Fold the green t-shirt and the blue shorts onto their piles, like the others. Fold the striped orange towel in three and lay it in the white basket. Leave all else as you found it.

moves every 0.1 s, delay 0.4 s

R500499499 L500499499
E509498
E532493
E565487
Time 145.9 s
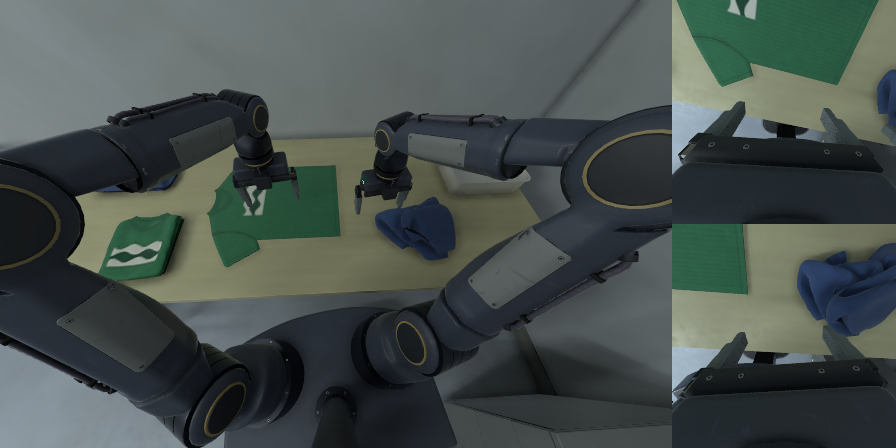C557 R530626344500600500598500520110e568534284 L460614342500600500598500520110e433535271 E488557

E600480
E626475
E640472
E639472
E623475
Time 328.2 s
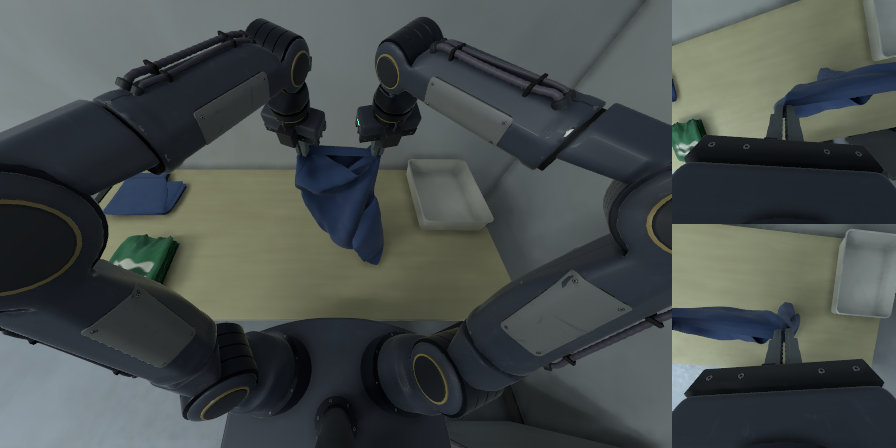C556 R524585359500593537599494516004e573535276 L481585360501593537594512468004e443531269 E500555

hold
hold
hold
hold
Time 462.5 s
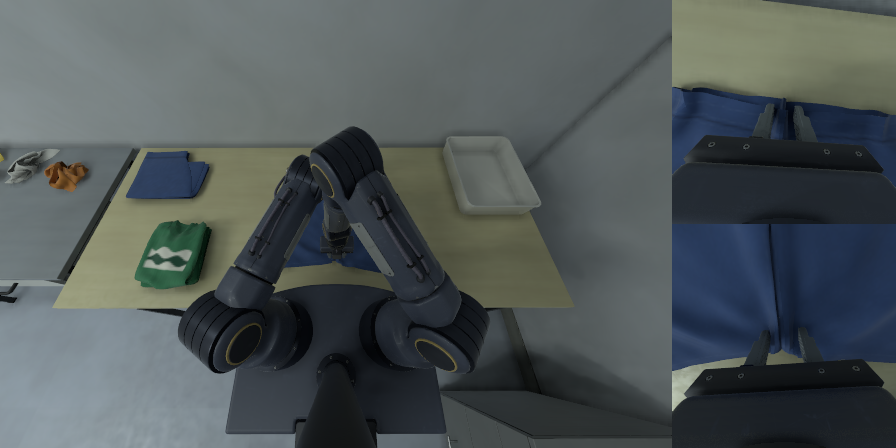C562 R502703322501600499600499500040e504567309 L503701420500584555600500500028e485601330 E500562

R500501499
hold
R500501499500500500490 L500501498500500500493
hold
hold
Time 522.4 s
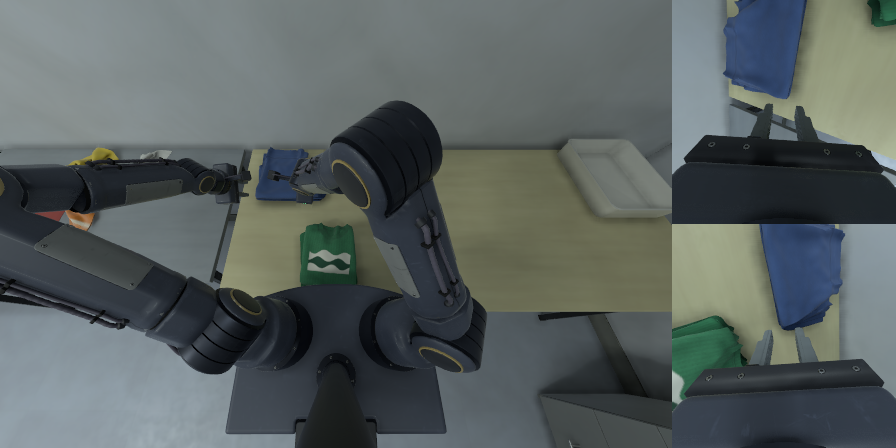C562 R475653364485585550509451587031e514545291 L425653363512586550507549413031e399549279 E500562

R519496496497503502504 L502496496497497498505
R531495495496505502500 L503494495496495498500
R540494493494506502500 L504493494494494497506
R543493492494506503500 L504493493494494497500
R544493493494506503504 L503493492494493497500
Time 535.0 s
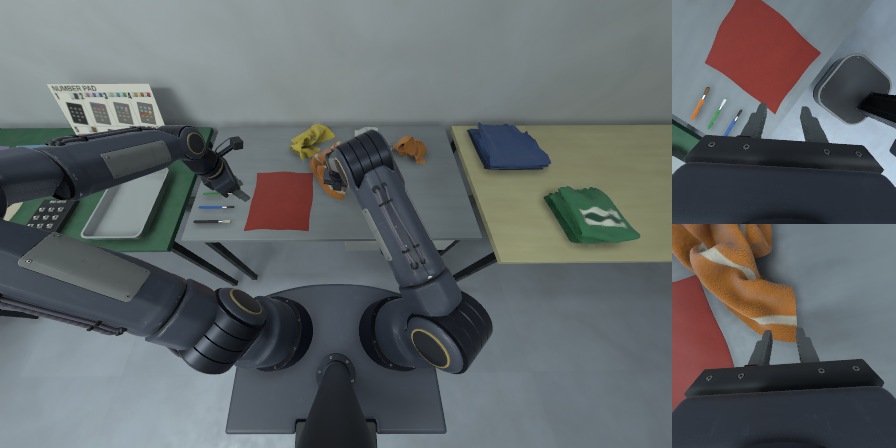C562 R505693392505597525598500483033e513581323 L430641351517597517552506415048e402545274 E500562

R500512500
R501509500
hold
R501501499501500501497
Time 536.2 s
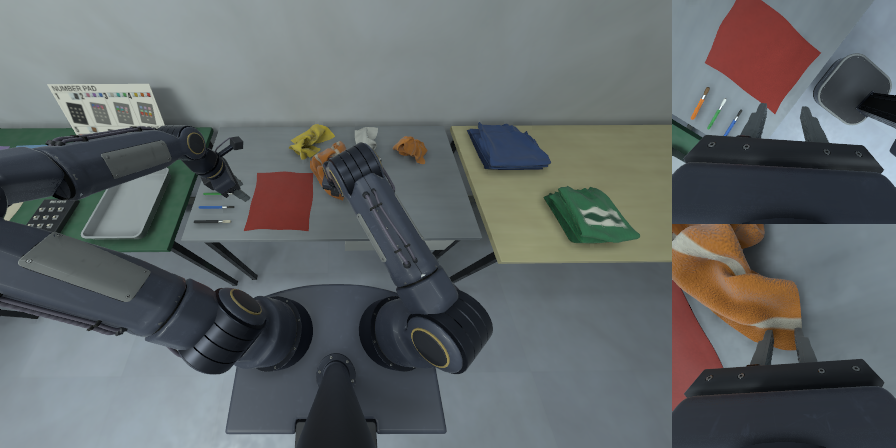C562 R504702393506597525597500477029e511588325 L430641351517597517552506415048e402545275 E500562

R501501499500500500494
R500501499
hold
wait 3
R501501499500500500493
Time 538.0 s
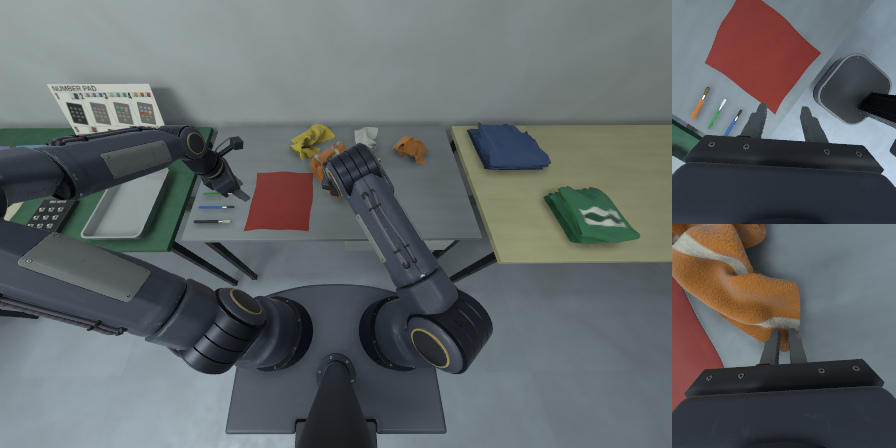C562 R503702393506596526597500477013e511588324 L430641351517597517552506415048e402545274 E500562

hold
hold
hold
R501502498500500500490
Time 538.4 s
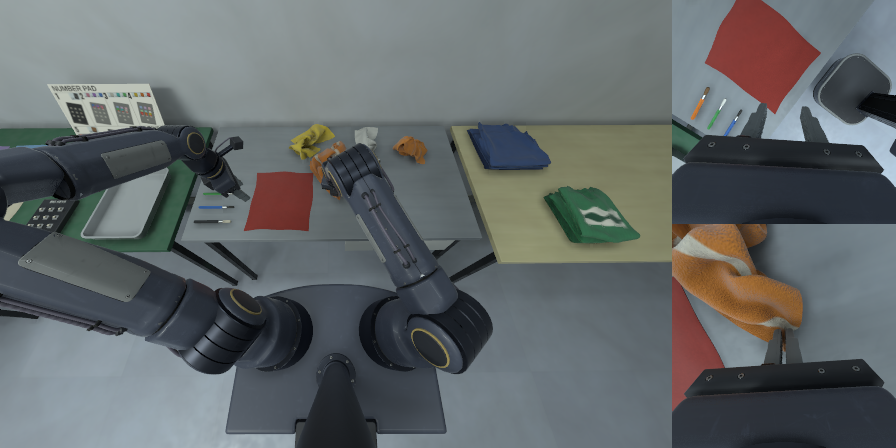C562 R503702393506597526597500477004e511589324 L430641351517597517552506415048e402545275 E500562

hold
hold
hold
hold
hold
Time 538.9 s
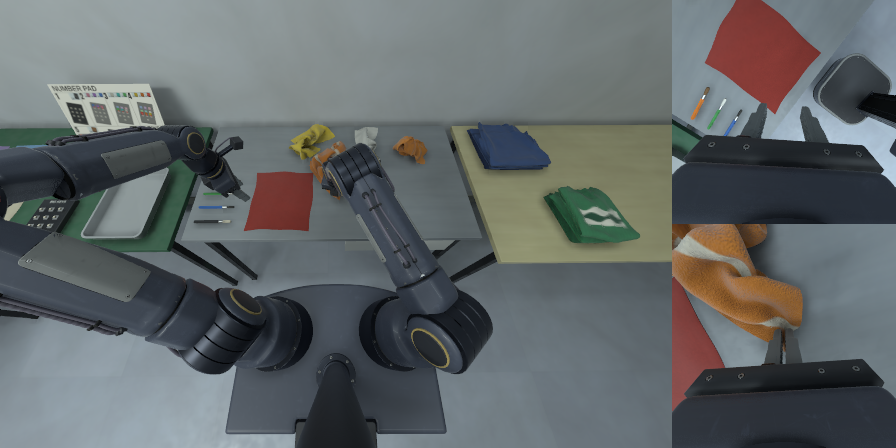C562 R503702393506596526597500476004e511589324 L430641351517597517552506415048e402545275 E500562

hold
R502495498500500500500
R503487499501500499500
R505476499503500499500
R506468498
R507464498503500500500
R507465499503499499500
R507466499505498499500
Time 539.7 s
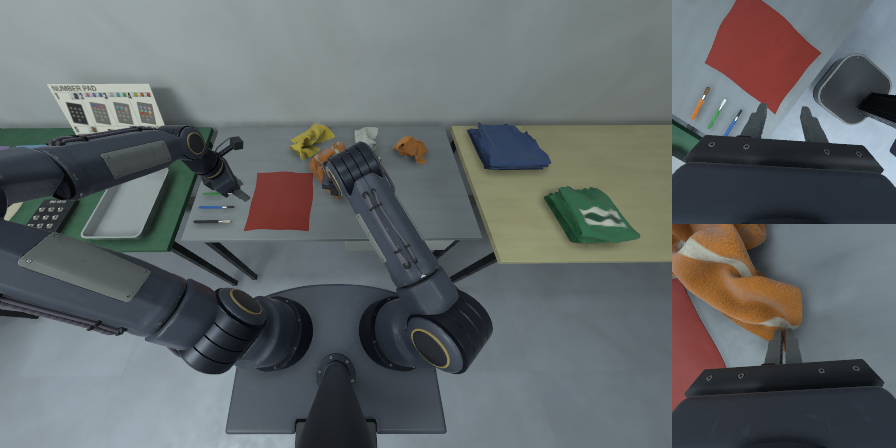C562 R504699393507596527597500476004e510584322 L430641351517597517552506415048e402545274 E500562

R508465499507498499500
R508464498507498499500
R508465497507498498500
R508466498506497498500
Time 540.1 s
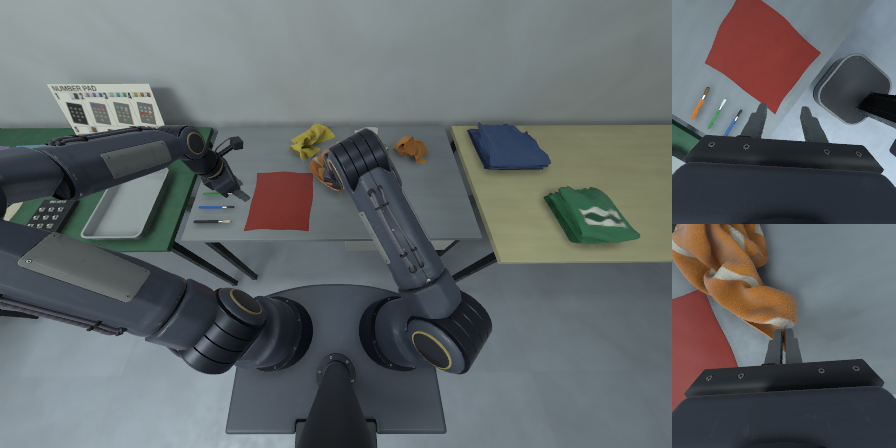C562 R506685392507595531597500477004e512573318 L430640351517597517552506415048e402545274 E500562

R508466498506498499500
R508465497506498499500
R508466496505498499500
R507466497505498499500
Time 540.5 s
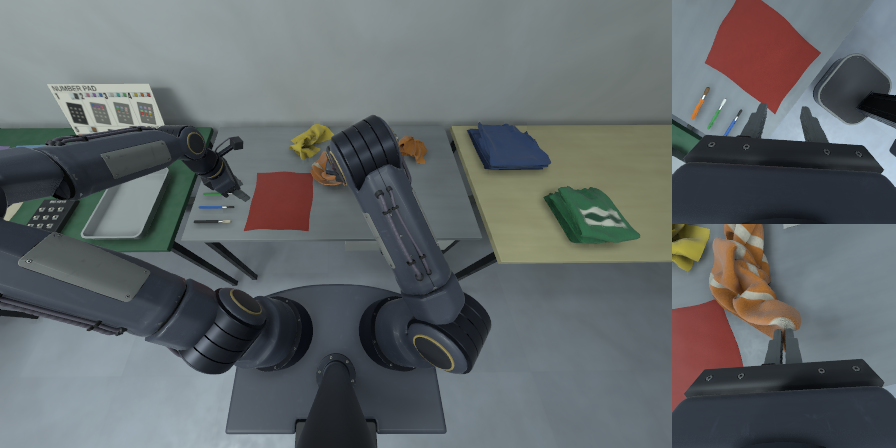C562 R509670392508591541598500480004e512562310 L430641351517597517552506415048e402545274 E500562

R508466497505498499500
R508465496505498499500
R508465496506498499500
R507466496506498499500
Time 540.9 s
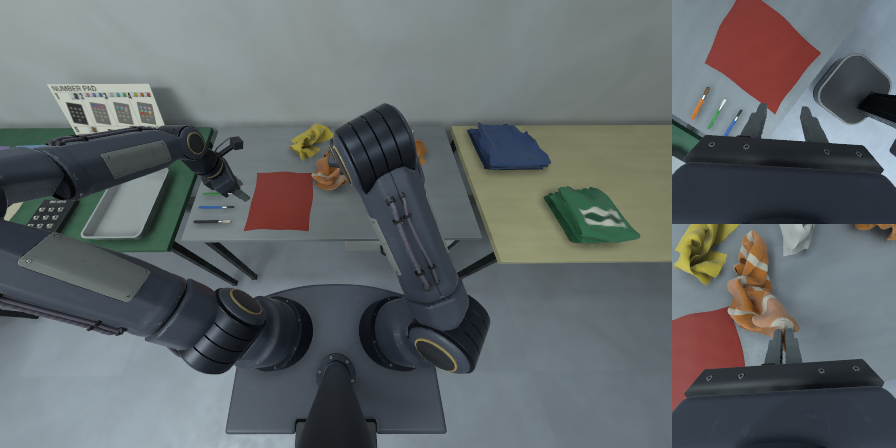C562 R512656391508587548599501483004e515552302 L430641351517597517552506415048e402545275 E500562

R507466496506498499500
R507464496507497499500
R507465496508497499500
R506465496508497500500
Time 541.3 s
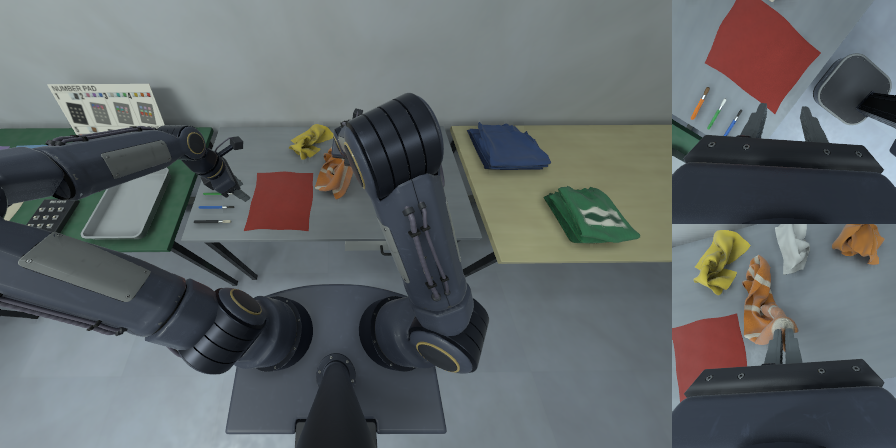C562 R515642390508583555599500486004e518545294 L430641351517597517552506415048e402545275 E500562

R506466495507498500500
R507465495507498500500
R506465495508497499500
R506466494508497499500
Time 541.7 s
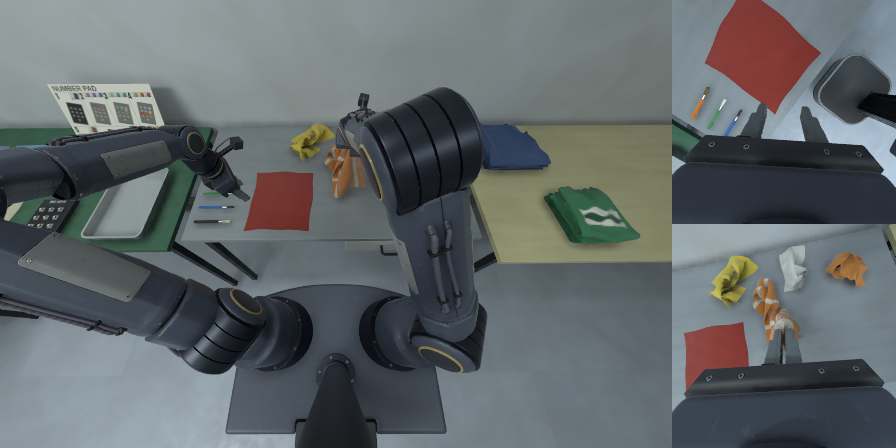C562 R518627388506577564599500490004e522538284 L430641351517597517552506415048e402545275 E500562

R506465494508497500500
R506465494507497500500
R506465494507498499500
R506464494508498499500
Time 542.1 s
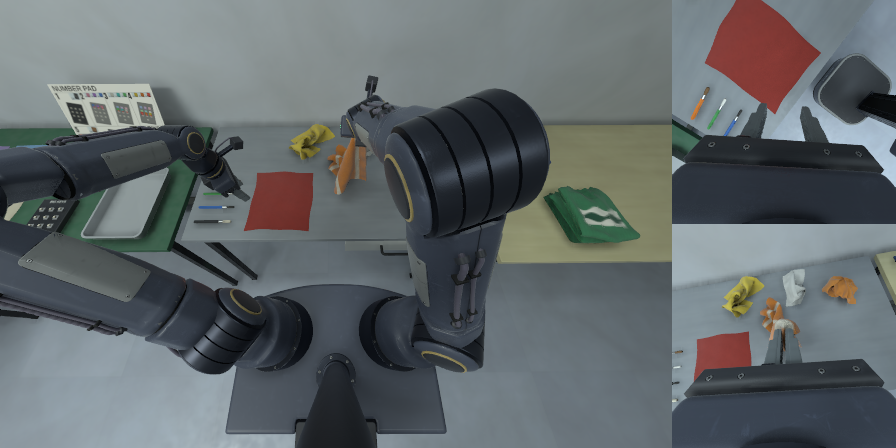C562 R520613386504570572600501494004e526533275 L430641351517597517552506415048e402545275 E500562

R505464494509497500500
R505465494508497500500
R504464494508497500500
R504465494508498500500
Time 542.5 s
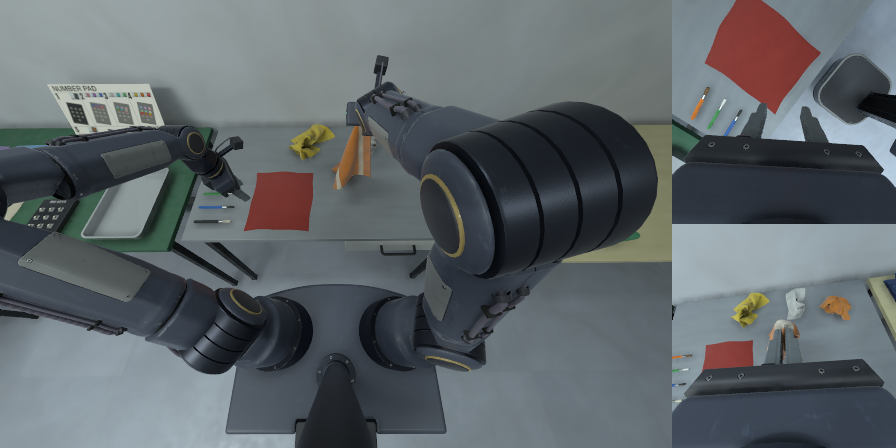C562 R522598384502562579600500497004e530530266 L430641351517597517552506415048e402545275 E500562

R504465493509498500500
R503465493509498500500
R503464493508498500500
R504463493508498500500
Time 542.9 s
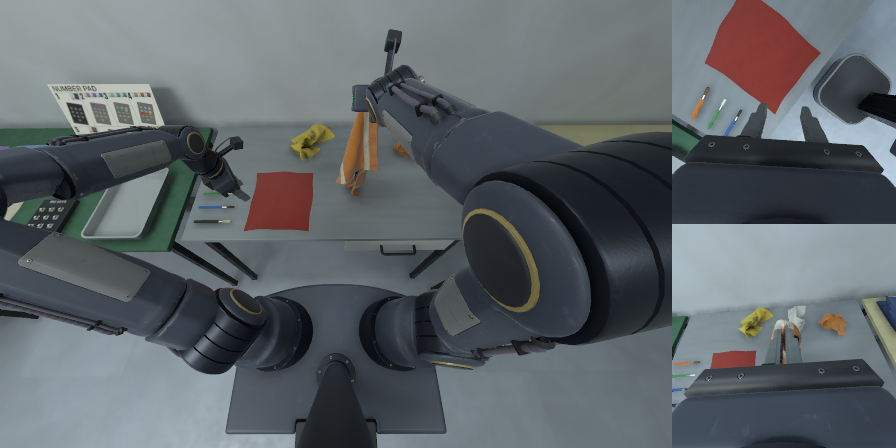C562 R523583382499552585600501501004e536528257 L430641351517597517552506415048e402545275 E500562

R504464493509498501500
R503464493509498501500
R503463493509498501500
R503463493509497500500
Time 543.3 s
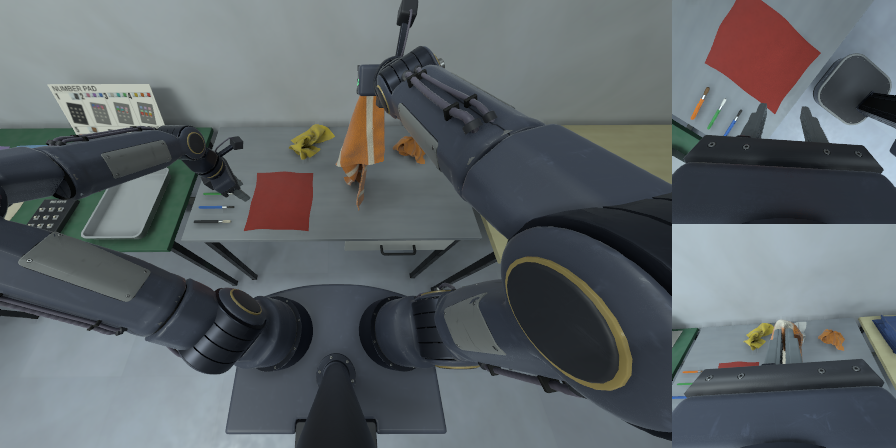C562 R525569380496542591600500504004e540527250 L430641351517597517552506415048e402545275 E500562

R502465492509497500500
R502471493508498501500
R502478495506499501500
R501488497
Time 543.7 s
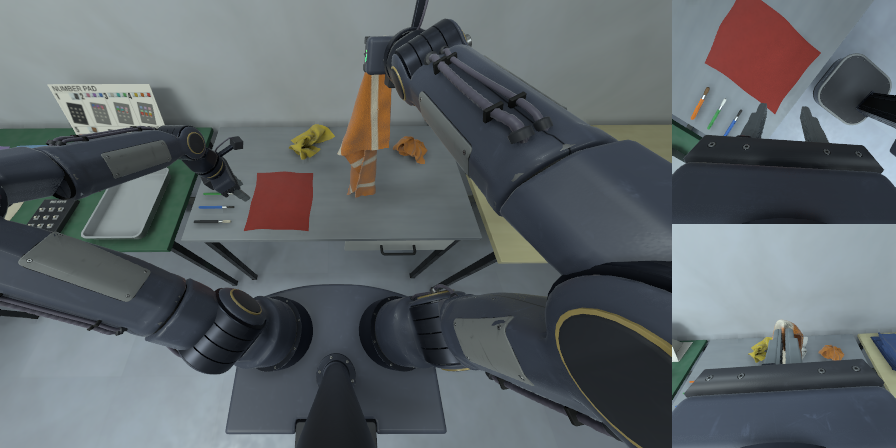C562 R526554377493531595600501507004e544527244 L430641351517597517552506415048e402545275 E500562

hold
R501499498501500500500
hold
R500499498501499500500
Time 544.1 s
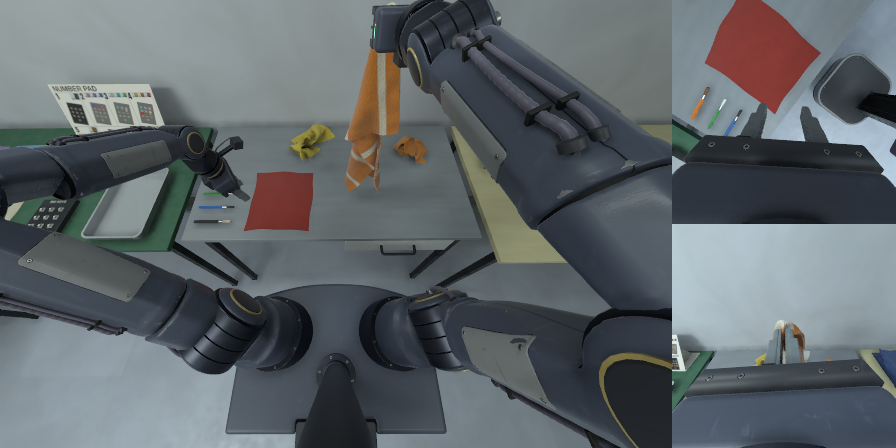C562 R526543375491522597600500509004e546528241 L430641351517597517552506415048e402545275 E500562

R500499499
hold
hold
hold
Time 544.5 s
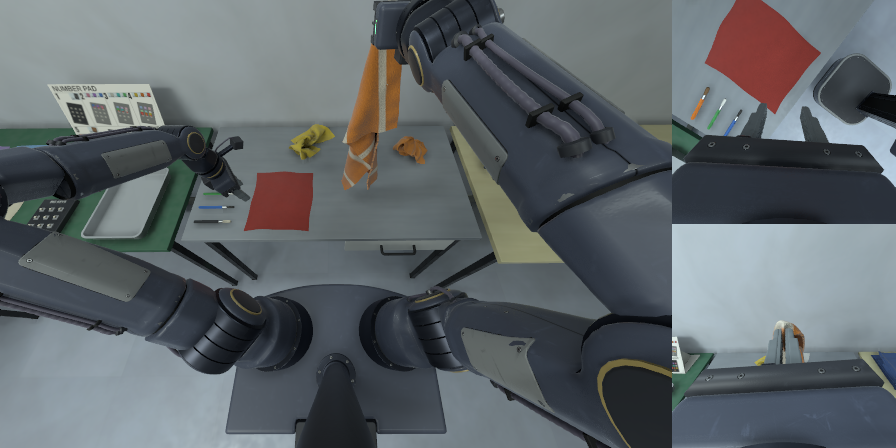C562 R526543375491521597600500509004e546528241 L430641351517597517552506415048e402545275 E500562

hold
hold
hold
hold
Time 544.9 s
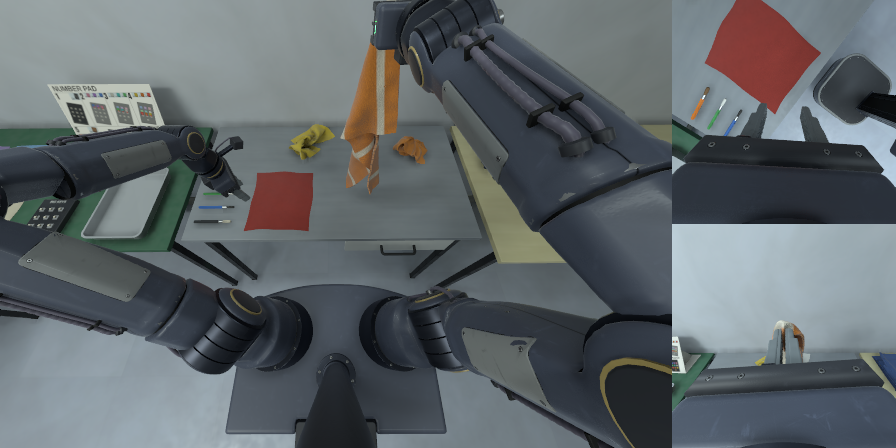C562 R526543375491521597600500510004e546528241 L430641351517597517552506415048e402545275 E500562

hold
hold
hold
hold
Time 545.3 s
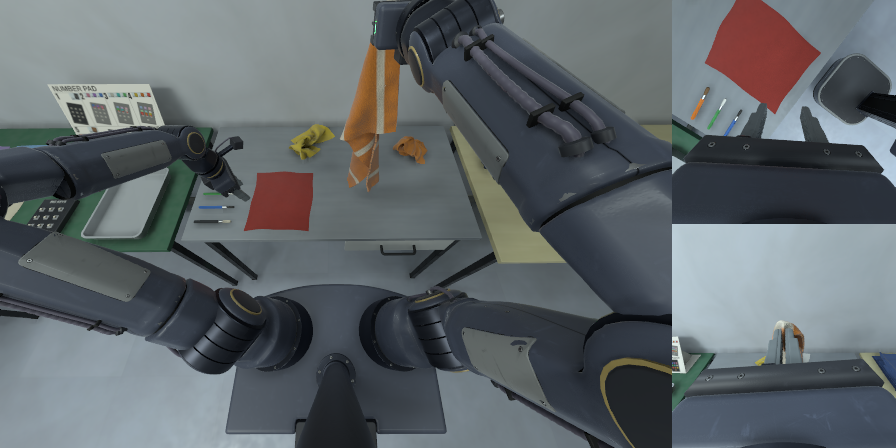C562 R526543375491521597600500510004e546528241 L430641351517597517552506415048e402545275 E500562

hold
hold
hold
hold
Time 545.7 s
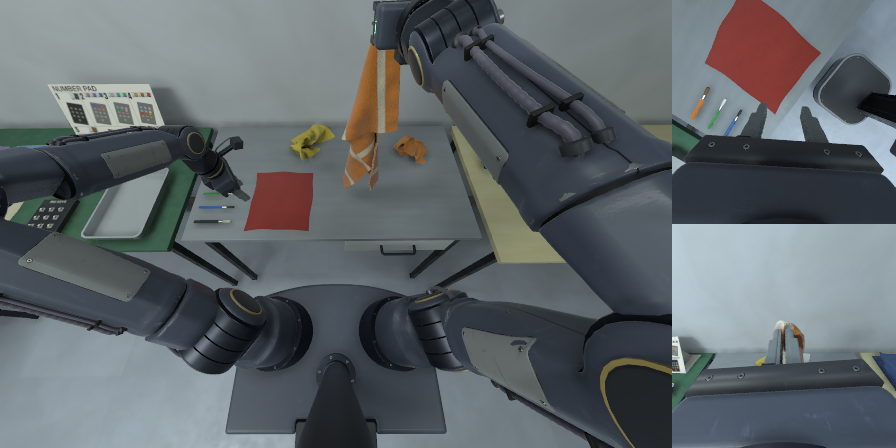C562 R526543375491521597600500510004e546528241 L430641351517597517552506415048e402545275 E500562

hold
hold
hold
hold
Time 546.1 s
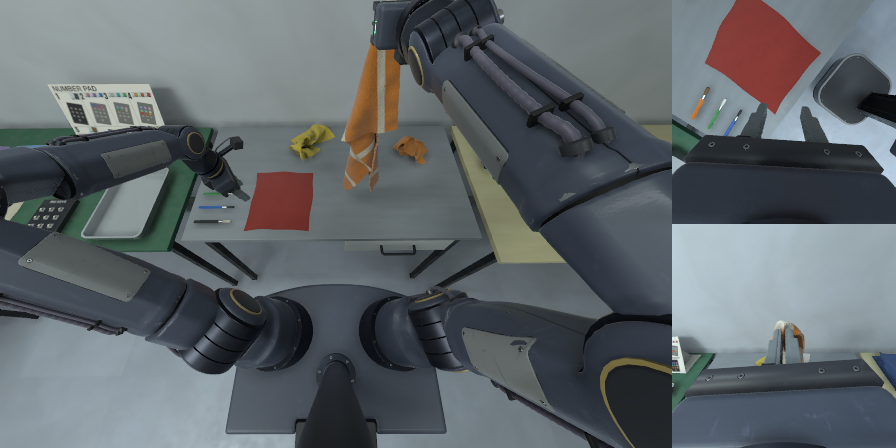C562 R526543375491521597600500510004e546528241 L430641351517597517552506415048e402545275 E500562

hold
hold
hold
hold
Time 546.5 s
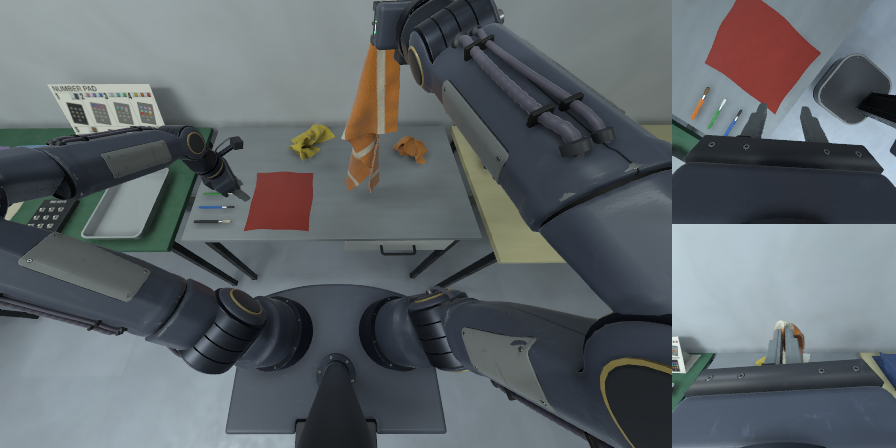C562 R526543375491521597600500510004e546528241 L430641351517597517552506415048e402545275 E500562

hold
hold
hold
hold
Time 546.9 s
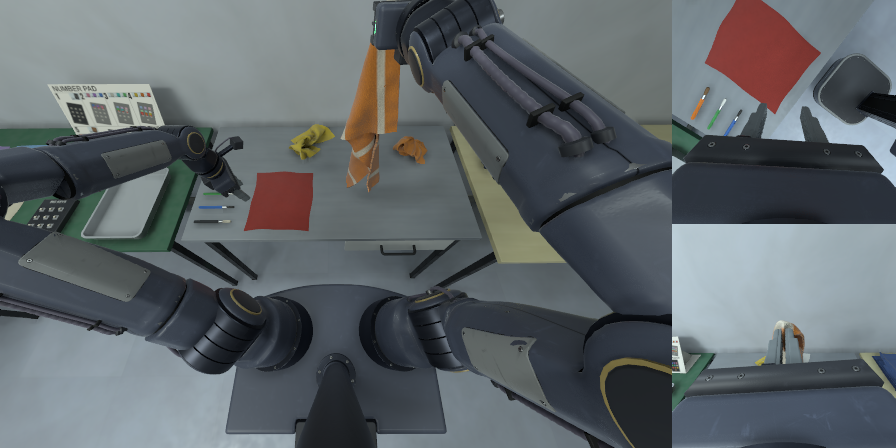C562 R526543375491521597600500510004e546528241 L430641351517597517552506415048e402545275 E500562

hold
hold
hold
hold
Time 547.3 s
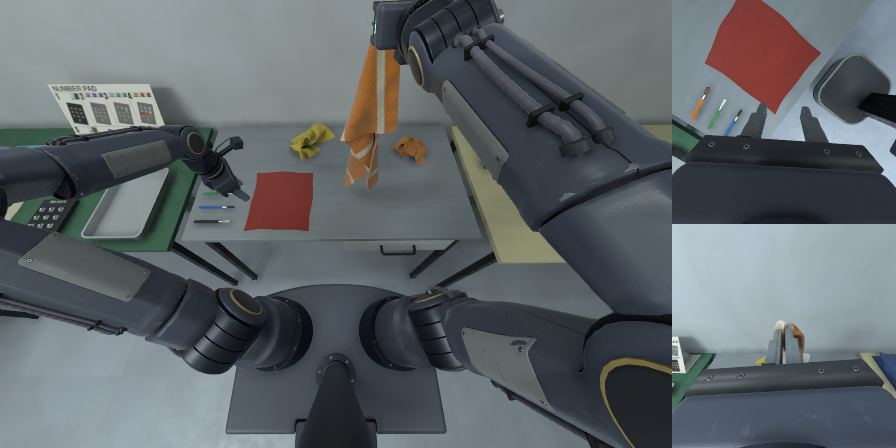C562 R526543375491521597600500510004e546528241 L430641351517597517552506415048e402545275 E500562

hold
hold
hold
hold
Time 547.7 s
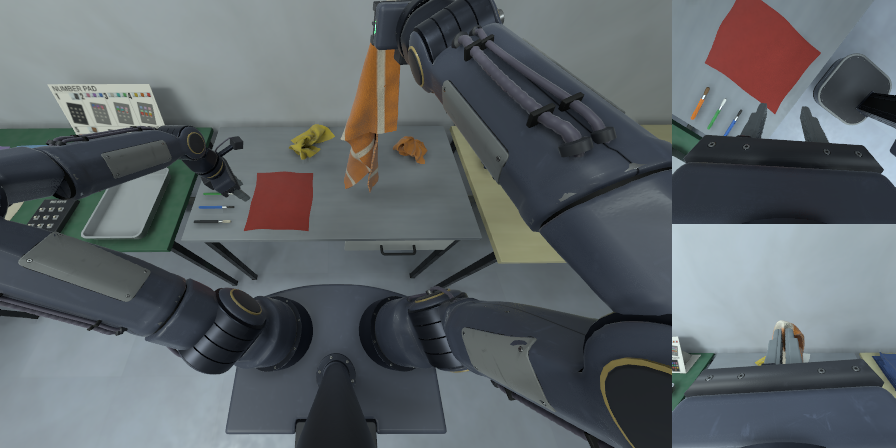C562 R526543375491521597600500510004e546528241 L430641351517597517552506415048e402545275 E500562

hold
hold
hold
hold
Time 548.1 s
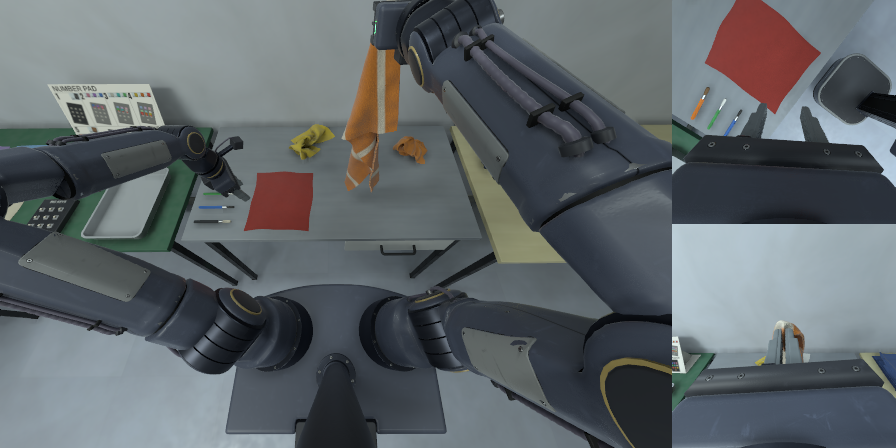C562 R526543375491521597600500510004e546528241 L430641351517597517552506415048e402545275 E500562

hold
hold
hold
hold
